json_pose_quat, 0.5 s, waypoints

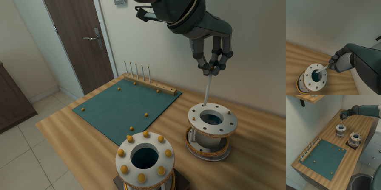R 701 -197 263, 14 -4 -99, 94 -31 14, 0, tips 15 41 124, 21 56 125, 4 53 126. Base. Camera 403 -362 425, 44 70 -57, 79 -61 -13
{"arm": {"position": [0.701, -0.197, 0.263], "rotation": [0.058, 0.809, 0.584, 0.042], "gripper": 0.000, "thumb": [0.015, 0.041, 0.124], "index": [0.021, 0.056, 0.125], "middle": [0.004, 0.053, 0.126]}, "base": [0.000, 0.000, 0.000]}

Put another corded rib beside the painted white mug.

{"arm": {"position": [0.699, -0.202, 0.255], "rotation": [0.056, 0.812, 0.580, 0.042], "thumb": [0.015, 0.042, 0.125], "index": [0.021, 0.055, 0.125], "middle": [0.004, 0.053, 0.125]}}
